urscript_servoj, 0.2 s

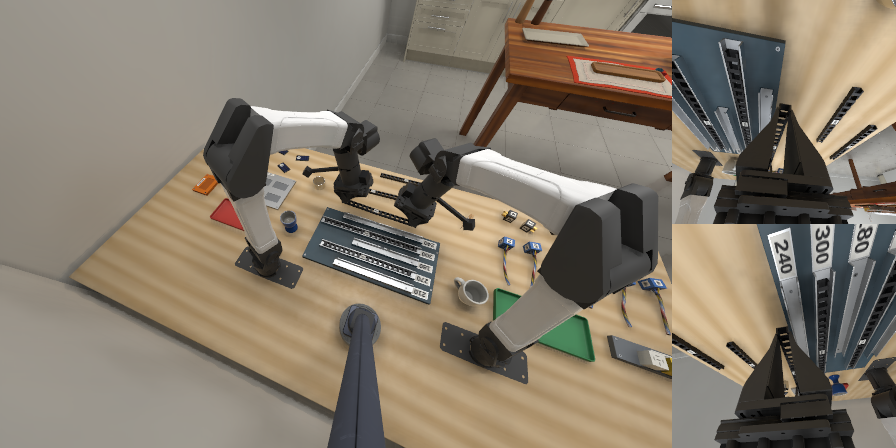R joints 42 14 98 56 79 -44, 319 -63 74, 1 27 -96, -100 4 0, 14. L joints 27 5 109 59 76 -65, 328 162 72, -1 -26 -96, 100 -4 0, 14. Camera -96 25 631, 49 19 -85, 36 -93 0
servoj([0.7354, 0.2482, 1.7172, 0.9824, 1.3825, -0.7759]) # right
rq_move(208) # right
servoj([0.4682, 0.0931, 1.9046, 1.0306, 1.3300, -1.1299]) # left
rq_move(208) # left

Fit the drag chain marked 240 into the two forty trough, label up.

servoj([0.7230, 0.1760, 1.8218, 0.9604, 1.3743, -0.8106]) # right
rq_move(242) # right
servoj([0.5502, 0.0656, 1.9513, 0.9927, 1.3453, -1.0234]) # left
rq_move(242) # left
